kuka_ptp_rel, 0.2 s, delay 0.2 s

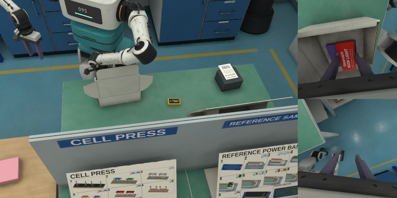R joints 112 66 -112 137 95 -82 69, 313 -247 152, 0 0 -100, 0 -100 0, 58. L joints 100 35 -127 128 89 -76 35, 262 218 38, -20 28 -94, -81 -58 0, 54. Torso joints 397. Base. Camera 1117 726 1272, -56 -20 -81, -38 92 3

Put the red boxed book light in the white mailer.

L: GRIP(69.1)
